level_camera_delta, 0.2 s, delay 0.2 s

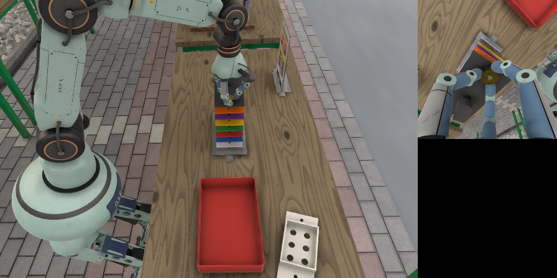R 31 582 710, 0 100 0, -99 0 -10, 24, tips 0 -18 146, 25 1 147, -10 13 145. Base. Camera 823, -4 73 68, 100 5 0

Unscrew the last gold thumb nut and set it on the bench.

R499499496500501500486t500501500i499500500m501500500 B500500500
